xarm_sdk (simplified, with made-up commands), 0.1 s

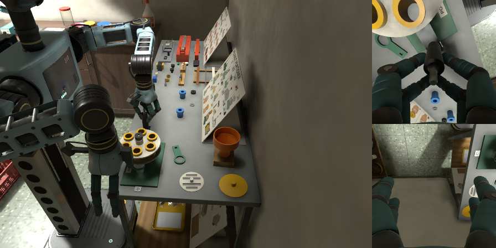R 404 -401 1147, 0 0 -100, 0 100 0, 112, tips 19 -66 131, 19 66 131, -19 66 131, -19 -66 131. L 390 29 1018, 0 0 -100, -87 50 0, 17, tips 19 16 131, 19 -17 131, -19 -7 128, -19 6 128. Base. Camera 588 -749 1631, -5 77 -64, 100 6 0
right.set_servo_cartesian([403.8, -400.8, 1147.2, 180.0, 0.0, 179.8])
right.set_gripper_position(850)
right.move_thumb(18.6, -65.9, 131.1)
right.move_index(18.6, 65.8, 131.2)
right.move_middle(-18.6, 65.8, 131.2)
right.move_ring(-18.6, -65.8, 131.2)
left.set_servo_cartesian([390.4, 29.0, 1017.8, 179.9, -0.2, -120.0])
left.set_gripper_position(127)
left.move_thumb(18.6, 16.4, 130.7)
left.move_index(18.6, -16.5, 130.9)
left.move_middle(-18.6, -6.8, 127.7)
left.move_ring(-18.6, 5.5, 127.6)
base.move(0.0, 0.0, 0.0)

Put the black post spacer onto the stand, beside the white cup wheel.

right.set_servo_cartesian([403.8, -400.7, 1147.2, 180.0, 0.0, 179.8])
right.move_thumb(18.6, -65.8, 131.2)
right.move_index(18.6, 65.7, 131.2)
right.move_middle(-18.6, 65.7, 131.2)
right.move_ring(-18.6, -65.7, 131.2)
left.set_servo_cartesian([390.4, 29.5, 1017.2, 179.9, -0.2, -120.0])
left.set_gripper_position(13)
left.move_thumb(18.6, 9.5, 128.8)
left.move_index(18.6, -3.2, 126.4)
left.move_middle(-18.6, -5.4, 127.5)
left.move_ring(-18.6, 4.2, 127.3)
